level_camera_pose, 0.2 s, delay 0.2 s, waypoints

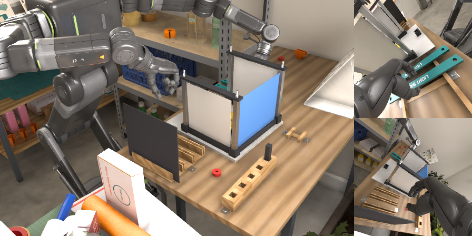R -63 542 947, 8 100 5, 76 -9 64, 23, tips 15 28 125, 24 66 126, 7 66 126, -10 40 66, -22 39 59. L 278 779 1392, 0 100 0, 65 0 76, 36, tips 15 -22 124, 24 -72 126, 6 -73 125, -10 -40 66, -21 -40 59. Base. Camera 1629, -3 56 83, 100 5 0
R484635487508600505576491564023t500500500i500500500m500500500r500500500l500500500 L569695598500600500565500576036t500500500i500500500m500500500r500500500l500500500 B500500500

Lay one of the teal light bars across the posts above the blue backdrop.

Rr500501499 L569701598499600499565501576022t500493500i500509500m500508500l500500499
